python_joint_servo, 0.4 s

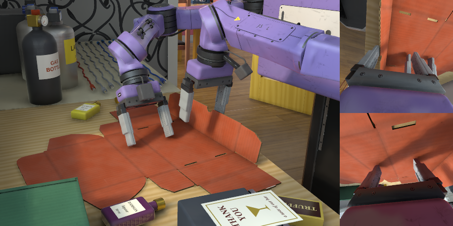R joints 84 42 89 93 -53 -73 -25, 532 -71 750, 0 51 -86, -100 -1 0, 89. L joints 87 24 98 107 -58 -106 27, 423 -19 806, 4 -16 -99, 100 1 3, 89. Torso joints 569. Base. Camera 910 651 1119, -48 -80 -36, -86 51 0
right.servo_j([1.468, 0.735, 1.547, 1.624, -0.922, -1.272, -0.441])
right.gripper.move(0.089)
left.servo_j([1.512, 0.425, 1.703, 1.871, -1.015, -1.854, 0.468])
left.gripper.move(0.089)
torso.move(0.569)
base.move(0.000, 0.000, 0.000)

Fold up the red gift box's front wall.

right.servo_j([1.446, 0.727, 1.533, 1.618, -0.946, -1.256, -0.453])
right.gripper.move(0.090)
left.servo_j([1.310, 0.480, 1.825, 1.735, -1.200, -1.669, 0.159])
left.gripper.move(0.088)
torso.move(0.570)
